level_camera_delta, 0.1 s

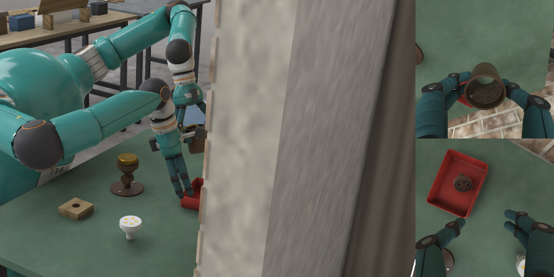R -14 613 1189, 33 94 4, 11 1 -99, 69, tips 0 -44 146, 12 43 147, -12 43 147. L 11 589 1434, 27 95 -18, 82 -12 56, 49, tips 0 35 145, 12 -31 146, -12 -32 146. Camera 1563, 3 38 92, 100 -7 0

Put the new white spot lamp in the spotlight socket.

R461498461498500513501t500499500i500500500m500500500 L500500500500500500485t500478495i500517496m500518495
